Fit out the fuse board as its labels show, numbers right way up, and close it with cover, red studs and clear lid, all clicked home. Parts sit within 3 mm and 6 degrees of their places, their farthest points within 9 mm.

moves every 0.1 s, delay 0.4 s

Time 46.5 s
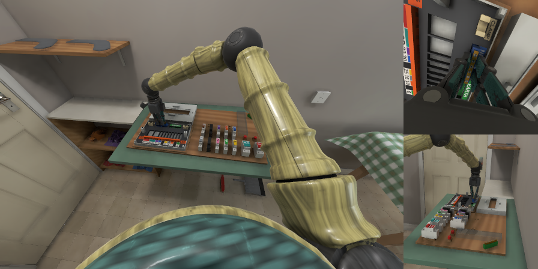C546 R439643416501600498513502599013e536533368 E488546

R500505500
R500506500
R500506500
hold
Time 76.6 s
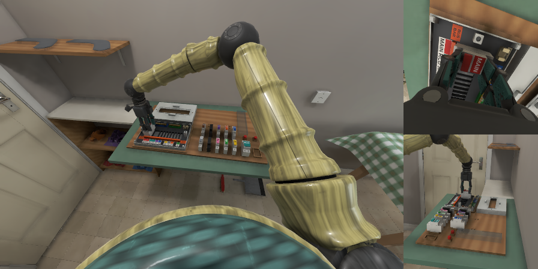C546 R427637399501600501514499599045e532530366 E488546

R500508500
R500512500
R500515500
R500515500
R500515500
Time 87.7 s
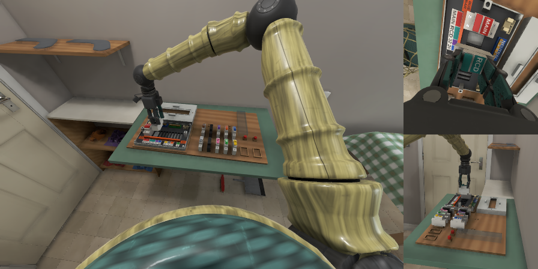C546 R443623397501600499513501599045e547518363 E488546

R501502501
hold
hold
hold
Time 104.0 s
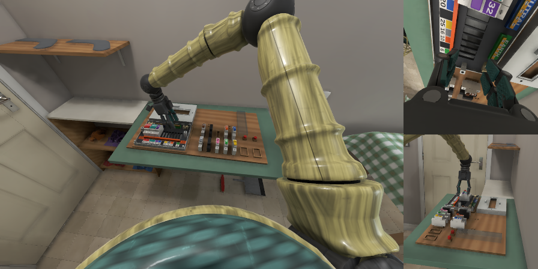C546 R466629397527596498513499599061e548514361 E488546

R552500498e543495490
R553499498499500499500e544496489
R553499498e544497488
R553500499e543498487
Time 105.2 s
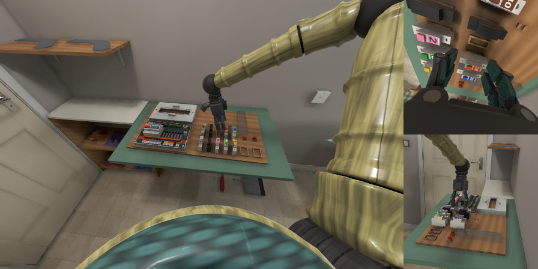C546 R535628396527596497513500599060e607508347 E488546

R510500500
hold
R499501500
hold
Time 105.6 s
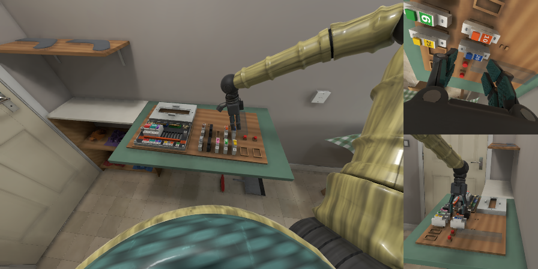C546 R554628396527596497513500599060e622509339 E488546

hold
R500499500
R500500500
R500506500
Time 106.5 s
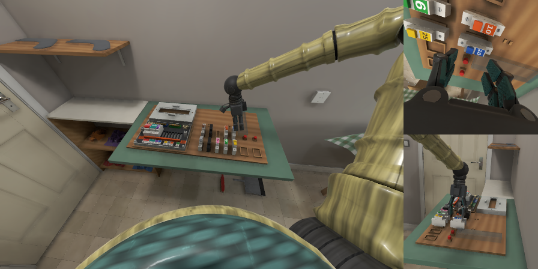C546 R557630396528596497513500599060e624510339 E488546

R499501500
R500500500500500500460
R500500500500500500460
R500499500500500500460
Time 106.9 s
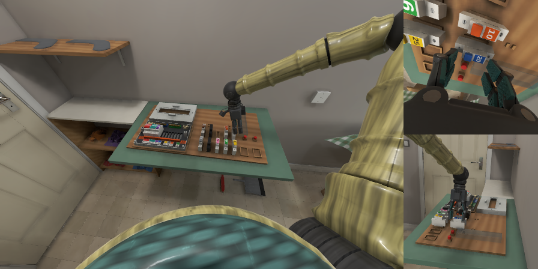C546 R557636396528596497513500599060e623513342 E488546

R500500499500500500490
R499500499500500500490
R499500500500500500490
hold
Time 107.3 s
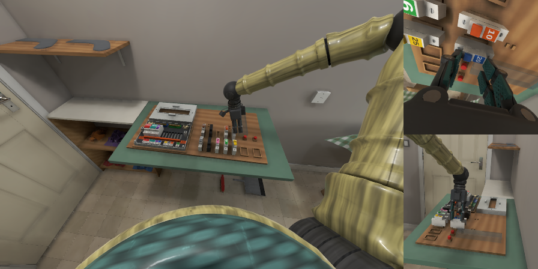C546 R557636396528596497513500599044e623513342 E488546

hold
hold
hold
hold
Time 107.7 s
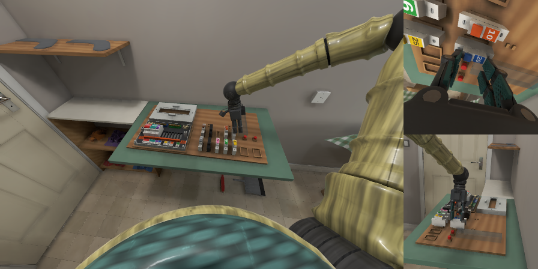C546 R557637396528596497513500599044e623513342 E488546

R500494499
R500486499
R499472500e506490488
R497460500e506487485
R488455500e498483487
R476457500e487481494
R461472500e472484506
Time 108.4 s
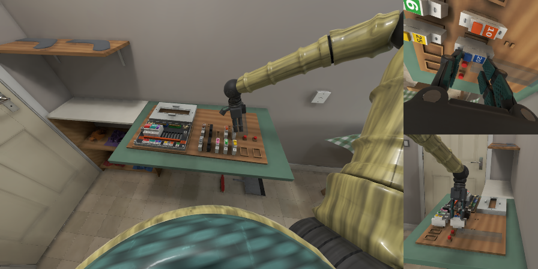C546 R557633396527596497513500599044e623512340 E488546

R450489500e461489517
R445499500e455493521
R444501501e455495521
R444502500e455498520
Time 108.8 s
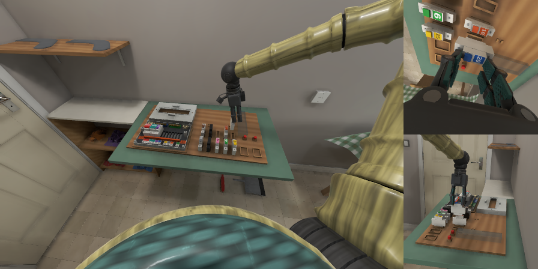C546 R550614396527596497513499599044e622505336 E488546

R445502500e455499518
R445503500e455501516
R444502501e454502515
R444502500e453504513
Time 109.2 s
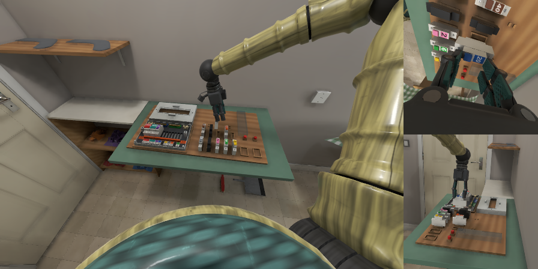C546 R527614396528596496513500599044e604501343 E488546

R445502500e454505512
R444502500e454506511
R444502500e454507509
R444502500e453509507
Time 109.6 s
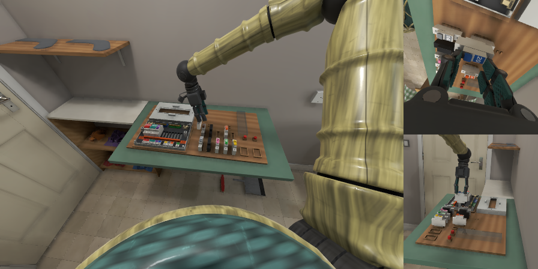C546 R503615396528596496513500599044e583501350 E488546

R445502500e454510506
R446503501e454512505
R449508501e456515505
R463519501e466517506
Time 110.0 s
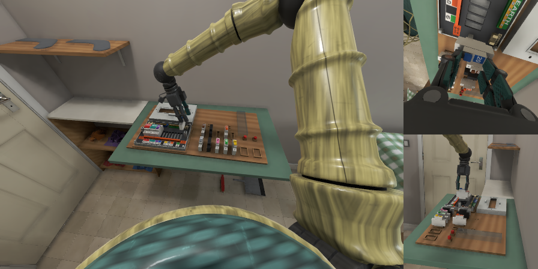C546 R479616396528596496513500599044e562503355 E488546

R480529501e478518508
R488529502
R489522502
R492513501
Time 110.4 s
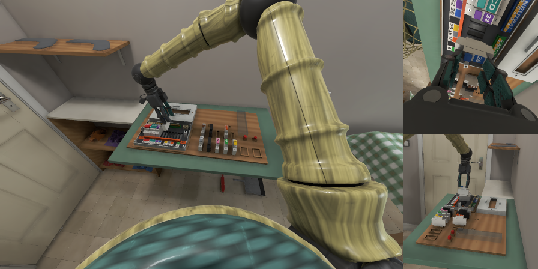C546 R456618395528596496513500599044e542509357 E488546

R497506500
R501502500
R501501500
hold
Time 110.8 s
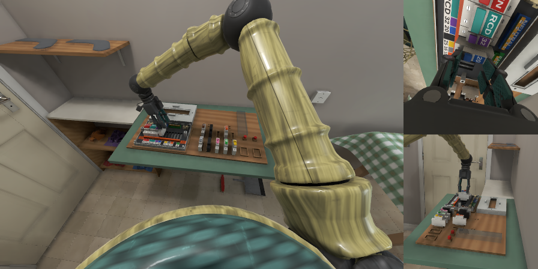C546 R450630396528596496513500599044e533516360 E488546

hold
hold
hold
R498500500
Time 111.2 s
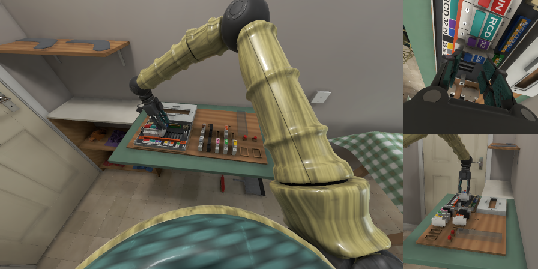C546 R450631396528596497513500599044e532517360 E488546

R497500500
R498501500
R499501500
R500502500
R500502500
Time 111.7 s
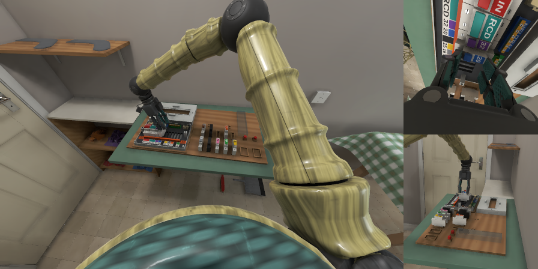C546 R450631396528596497513500599044e532517360 E488546

R500504499
R500505499
R500506500
R500506500
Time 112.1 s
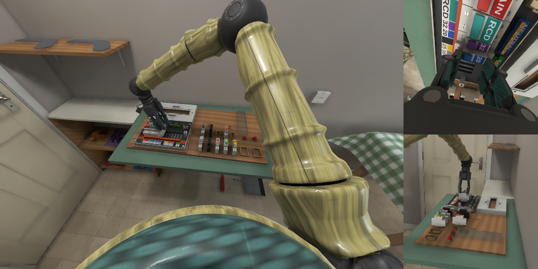C546 R449632396528596497513500599044e531518360 E488546

hold
R500501500
hold
hold
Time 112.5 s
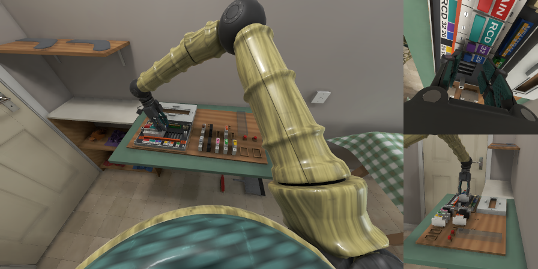C546 R449634396528596497513500599044e531519361 E488546

R500505500
R500509500e500507503
R500513500e500508504
R500516499e498508504
hold
R500516500
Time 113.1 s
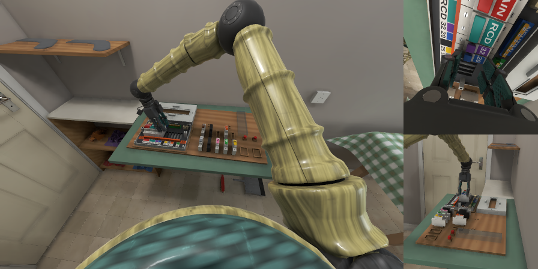C546 R449635397527596497513500599044e530519361 E488546

hold
hold
R500509500
R500504499
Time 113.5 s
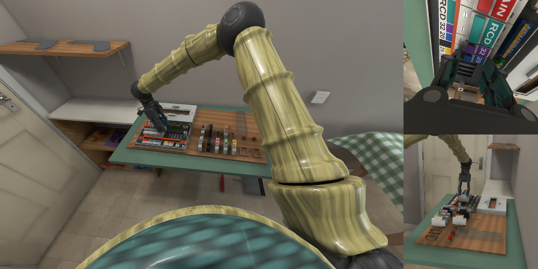C546 R449636397527596497513499599045e531521362 E488546

R500501499
R500499499
hold
hold
R500499500500500499510
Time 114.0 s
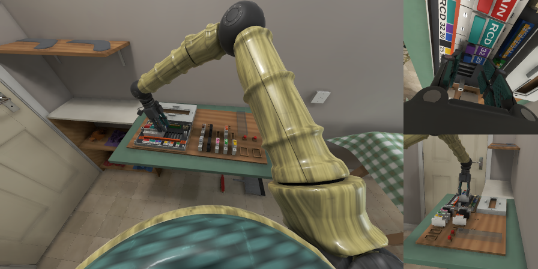C546 R449636397527596497513499599044e531520361 E488546

R500499500500500499508
hold
hold
hold
hold
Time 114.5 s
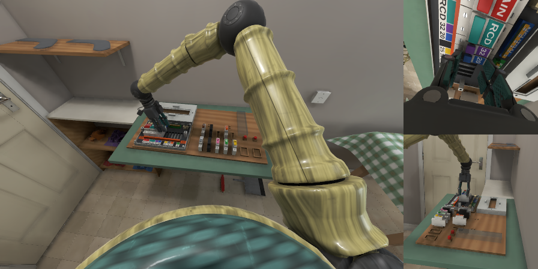C546 R449636396527596497513499599044e531520361 E488546

R500494499
R501489499
R509485497
R520485493e522487497
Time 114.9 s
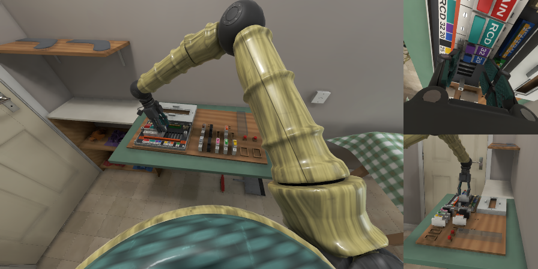C546 R449635396528596497513499599052e531520361 E488546

R534490488e533485497
R544497485499500500508e539483496
R549501483e541483495
R549501482e541484494
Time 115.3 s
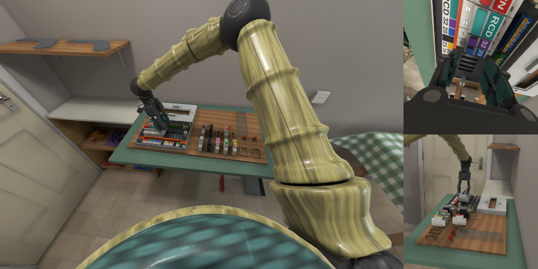C546 R452631396528596497513499599052e533517360 E488546

R549501483e541486493
R548501483e541488492
R549501483e541489491
R548500483e541489489
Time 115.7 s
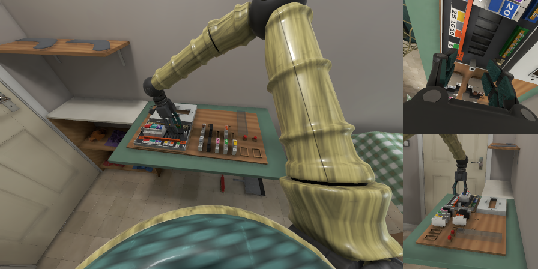C546 R471629389527596497513500599060e548509358 E488546

R548500483e541490488
R548501483e541492487
R545501485e539493487
R540500486e534495488
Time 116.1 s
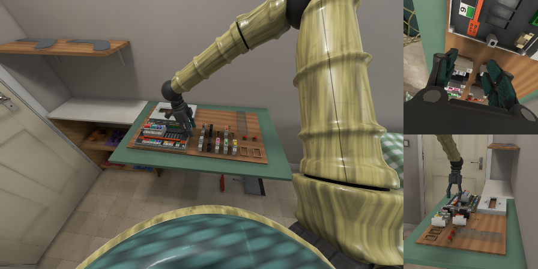C546 R492630382527596497513500599060e566504355 E488546

R529500489
R519500493
R509501497
hold
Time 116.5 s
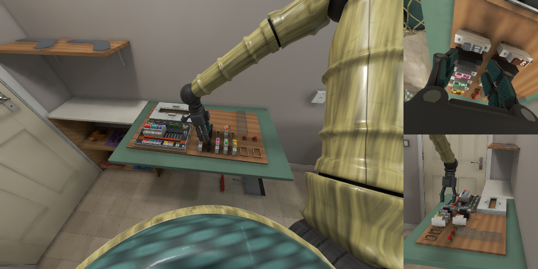C546 R512630376527596497513500599060e584500350 E488546

R500501501
hold
hold
hold
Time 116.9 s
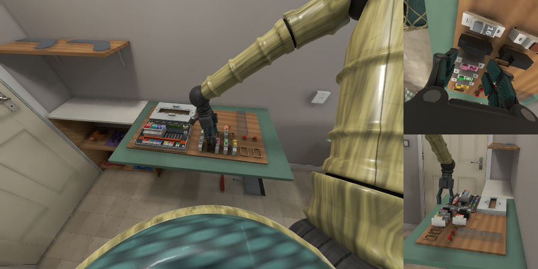C546 R519631373527596497513500599060e592499347 E488546

R500504500
R500509500
R500514500
R500514500
R499509500
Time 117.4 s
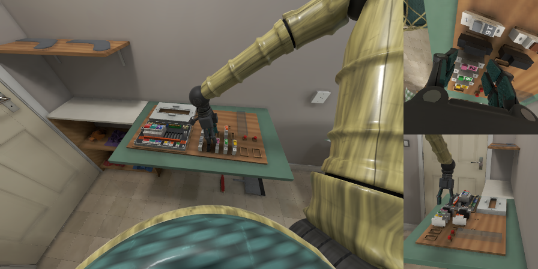C546 R519631373528596497513500599060e592499347 E488546

R499503500
hold
R500500499500500500460
R500500500500500500460
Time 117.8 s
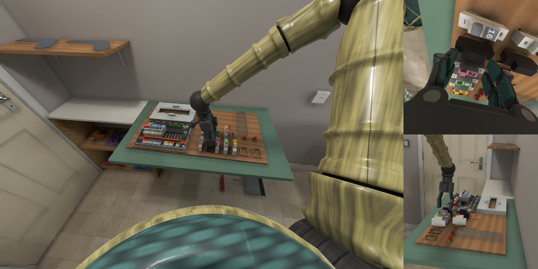C546 R519636373528596496513500599060e590501349 E488546

R500500500500500500460e504503501
R500500500500500500490
R500500500500500500490
R499500500500500500490
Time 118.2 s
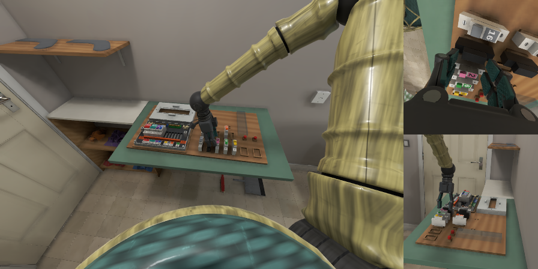C546 R519637373528596496513500599049e589501349 E488546

hold
hold
hold
hold
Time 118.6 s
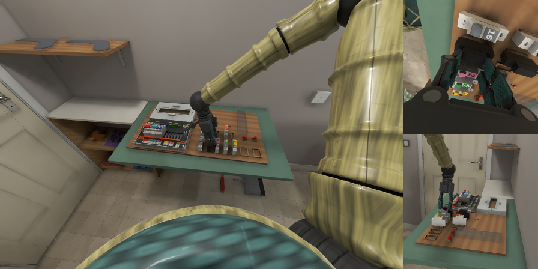C546 R519637373528596496513500599044e590502350 E488546

hold
R500494500
R500487500
R500476499
R498466500e510486485
R492459502e507485485
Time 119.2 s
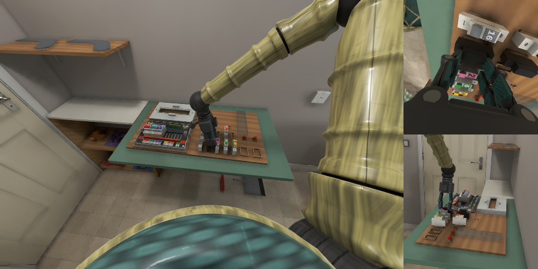C546 R519637373528596496513500599044e590502350 E488546

R484459506e498486488
R470473511e480492500
R458490516e464501512
R452503519e456507518
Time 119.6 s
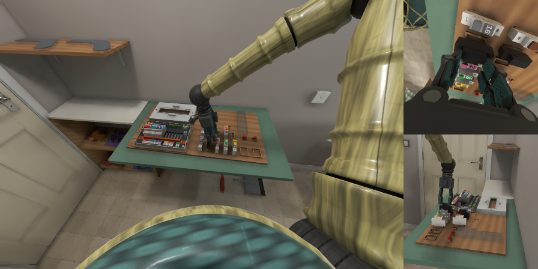C546 R519627374527596497513500599044e593498345 E488546

R450507519e454510519
R452508517e456512517
R452508517e457513515
R452509518e457515514
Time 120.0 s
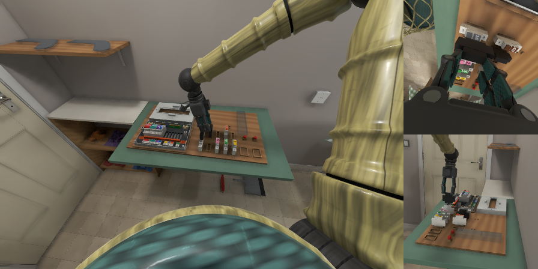C546 R507615378528596496513500599044e585494345 E488546

R451508518e457516513
R452509518e458518512
R454509517e460519510
R461513513e465518508
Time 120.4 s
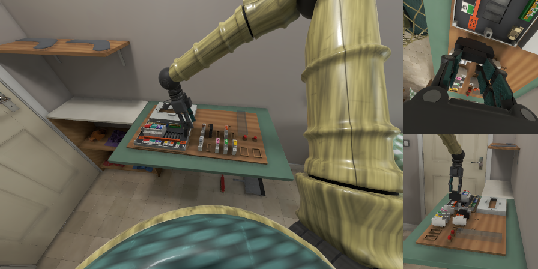C546 R486618385528596496513501599044e566499352 E488546

R470516509e471517507
R478518506e478516506
R485517504e485513505
R492512502e492508503
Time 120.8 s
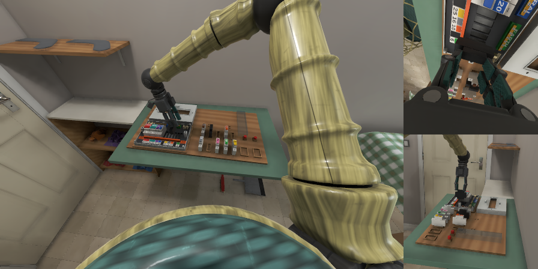C546 R466622393528596496513501599044e547507357 E488546

R497506500e497503502
R500503499
hold
R501501500
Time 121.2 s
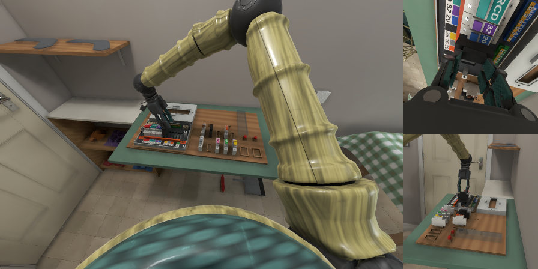C546 R456629395528596496513500599044e537514359 E488546

hold
hold
hold
R497500500
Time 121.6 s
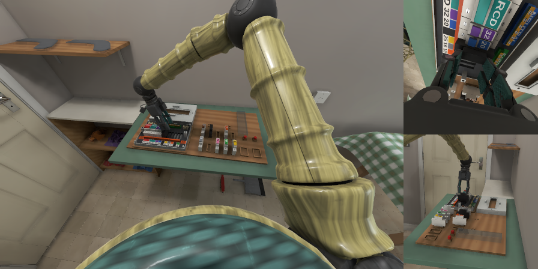C546 R455631396528596496513500599044e536515360 E488546

R495501500501501500500
hold
R499501500
R500502500
R500503500
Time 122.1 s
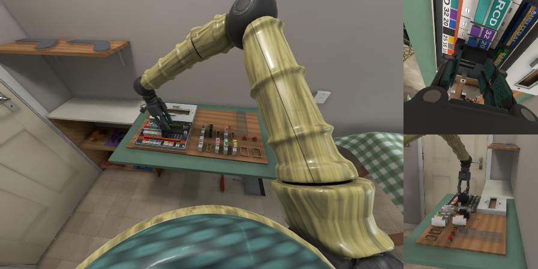C546 R454631396527596496513500599044e535516360 E488546

R500504500
R500505500
R500507500
R500507500
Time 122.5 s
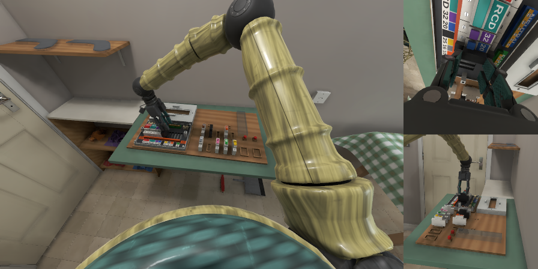C546 R454632396528596497514499599044e534516360 E488546

hold
hold
R500505499
R500509500
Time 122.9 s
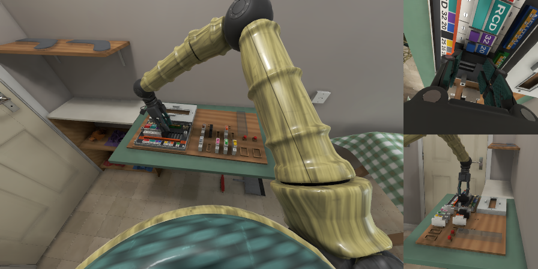C546 R454634396527596497514500599044e534517360 E488546

R500513500
R499516500
R500516500
hold
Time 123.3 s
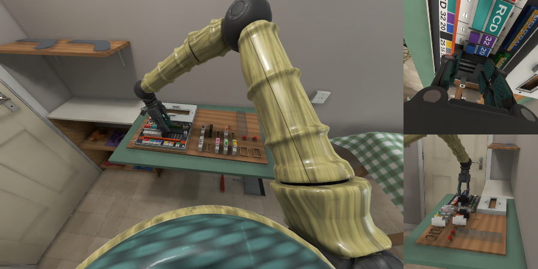C546 R454635396527596497514499599044e533517361 E488546

hold
R499509499e498507503
R499504499
R500501500
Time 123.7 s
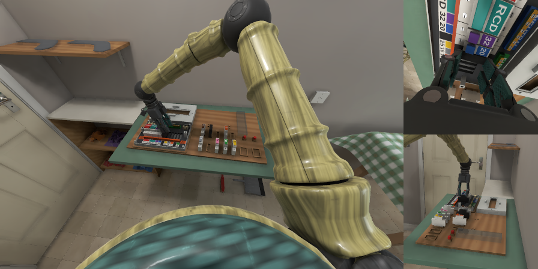C546 R453636397527596497514499599044e533518361 E488546

R500499499
hold
R499498499
hold
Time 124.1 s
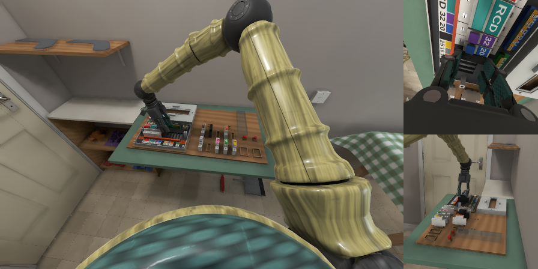C546 R453635396527596497514499599044e534518361 E488546

hold
R499498499499500499510
R499498499499500499508
hold
R500500500
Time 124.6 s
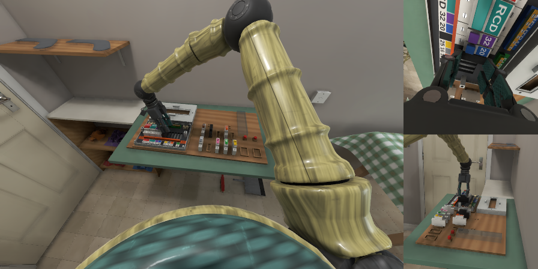C546 R454635396527596497514499599044e534517360 E488546

hold
hold
hold
R500494500
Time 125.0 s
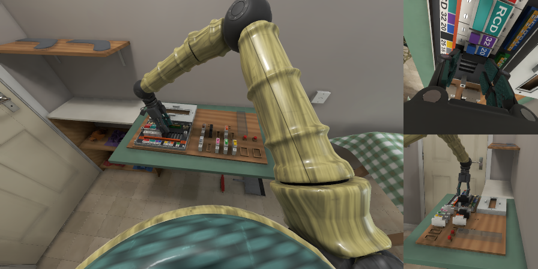C546 R454635396528596496514500599052e534517361 E488546

R502489499
R514488496
R529490491e528485496
R542494488e538484496
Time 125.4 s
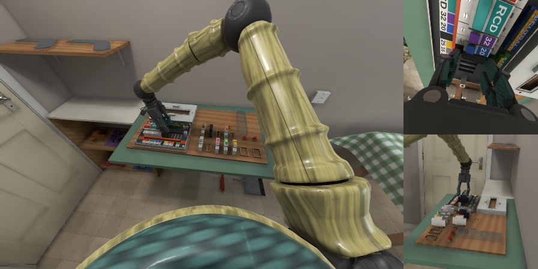C546 R454635396528596496514500599052e534518361 E488546

R549497486500500500508e542483495
R552498485e544483493
R552498485e544485492
R552499485e543487491
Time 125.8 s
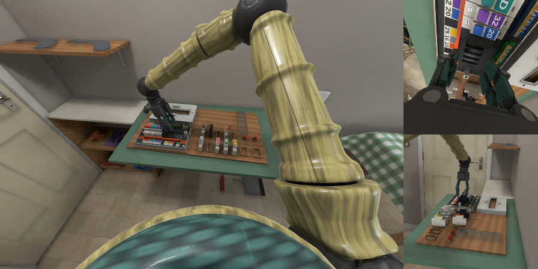C546 R460631394528596496514500599052e540513359 E488546

R552499486e543488489
R552499486e544489488
R551499485e544491487
R551498485499499500500e545492485
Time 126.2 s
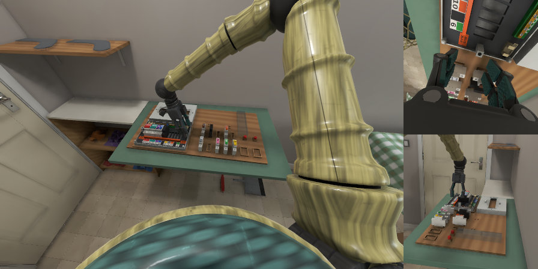C546 R484630387527596497514499599060e558506356 E488546

R552499485e545493483
R552498485e545494481
R551498485e545496480
R551498485e545498478
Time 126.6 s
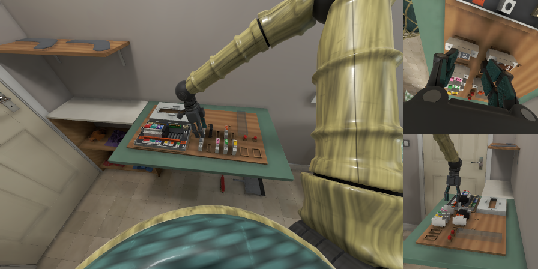C546 R507629381527596497514499599060e578501351 E488546

R551499486e545499477
R549499487e543501476
R543499488e538502477
R533499490e529502482
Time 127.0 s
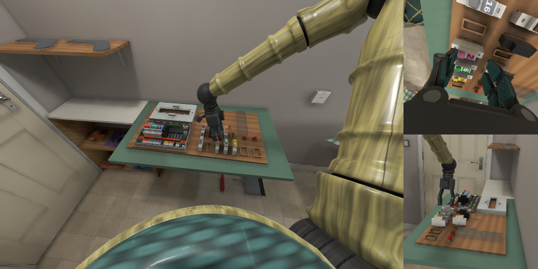C546 R529629375527596497513500599060e598498343 E488546

R522499494e519501488
R511500498
hold
R499500500
